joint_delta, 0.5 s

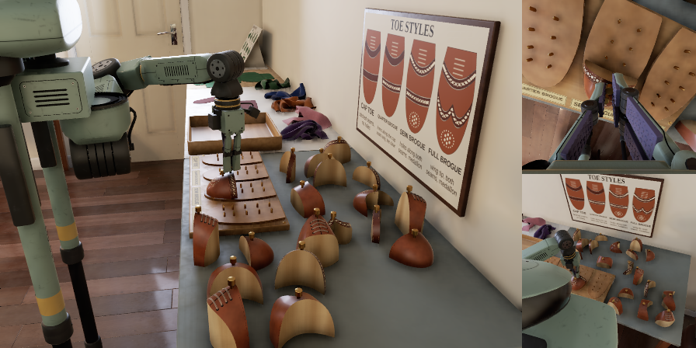R joints -93 100 70 134 68 97 -57, 519 125 900, 0 0 -100, 22 -98 0, 9. Torso joints 594. Base. Camera 309 -907 1312, 25 89 -39, 96 -28 -1

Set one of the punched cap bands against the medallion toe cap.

R500500501501501499499517
